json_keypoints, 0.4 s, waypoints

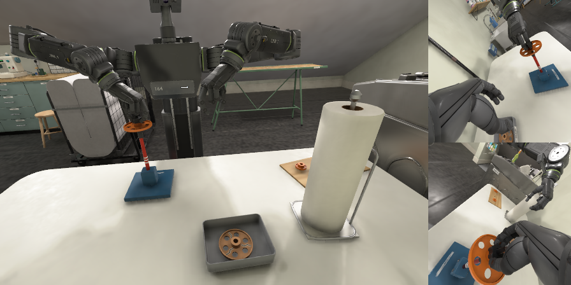R 418 -86 278, 0 -2 -100, 16 99 -2, 23, tips 13 22 104, 20 57 106, 5 58 105, -8 34 51, -17 34 46. L 499 162 323, 0 0 -100, -49 87 0, 38, tips 13 -14 105, 20 -64 106, 5 -64 105, -9 -34 56, -18 -32 50. Base. Camera 1041 132 487, -89 4 -45, 7 100 -4
{"right": {"points": [417.9, -82.9, 398.0, 414.3, -106.9, 278.6, 421.3, -64.9, 277.5], "thumb": [12.7, 22.2, 104.0], "index": [20.2, 57.1, 105.6], "middle": [5.2, 57.7, 104.9], "ring": [-8.1, 34.2, 51.1], "little": [-17.5, 34.0, 46.1]}, "left": {"points": [499.6, 162.3, 443.4, 485.0, 187.2, 323.4, 513.5, 136.7, 323.4], "thumb": [12.6, -13.7, 104.8], "index": [20.0, -64.4, 105.5], "middle": [5.4, -64.3, 105.5], "ring": [-8.5, -33.8, 55.5], "little": [-18.3, -32.3, 49.9]}, "base": [0.0, 0.0, 0.000]}

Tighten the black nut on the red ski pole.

{"right": {"points": [418.5, -86.0, 398.6, 404.2, -92.7, 278.7, 429.9, -80.3, 278.4], "thumb": [15.1, 40.0, 98.6], "index": [18.7, 43.9, 101.3], "middle": [4.6, 47.5, 101.4], "ring": [-8.0, 34.2, 48.5], "little": [-17.7, 33.7, 43.5]}, "left": {"points": [500.3, 161.4, 443.2, 485.4, 186.8, 323.3, 514.2, 136.1, 323.2], "thumb": [12.7, -13.8, 104.9], "middle": [5.4, -64.3, 105.4], "ring": [-8.6, -33.9, 55.2], "little": [-18.0, -32.1, 49.2]}, "base": [0.0, -0.1, -0.001]}
